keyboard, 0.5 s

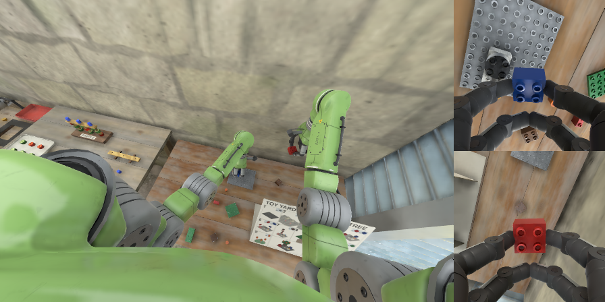R 311 562 361, 0 100 0, -11 0 99, 25, tips 18 -20 146, 18 21 146, -18 5 141, -18 -5 141. L 59 800 356, -7 97 -21, 4 -21 -98, 25, tips 18 19 146, 18 -22 146, -18 -5 141, -18 5 141. Base. Camera 901, 0 85 53, 100 0 0

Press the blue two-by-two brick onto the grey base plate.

R> x15 L> a6 f18 s23 q47 j14 x15
